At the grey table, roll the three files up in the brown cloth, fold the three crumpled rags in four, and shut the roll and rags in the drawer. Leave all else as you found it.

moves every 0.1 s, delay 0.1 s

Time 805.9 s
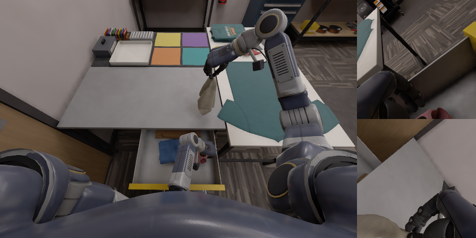C560 R535595361500597526400500501000t514538625i525549625m509552626r490543556l478542551e594587298 L537682293500600500400500501013t515467624i524440625m506439625r490460566l478461559e494610226 E500560

L499502499
L499504499
L498506499
L497508499
L498509499
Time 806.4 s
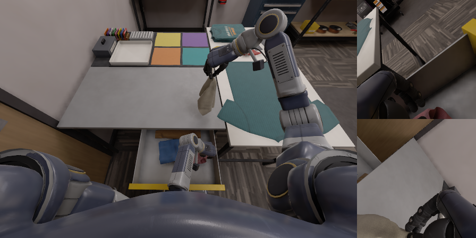C560 R535595361500597526400500501000t514538625i525549625m509552626r490543556l478542551e594587298 L537684293500600500400500501013t515467624i524440625m506439625r490460566l478461559e493611226 E500560

L498509499
L498509500
L498509500
L498509499
L498509499
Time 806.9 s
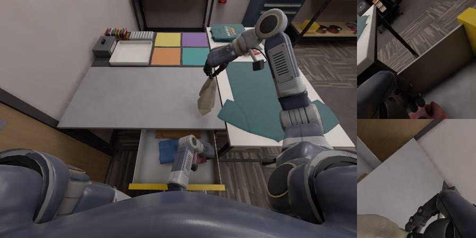C560 R535595361500597526400500501000t514538625i525549625m509552626r490543556l478542551e594587298 L536690293500600500400500501013t515467624i524440625m506439625r490460566l478461559e492612228 E500560

L498508499
L497507499
L496507499
L496506499
L496506498
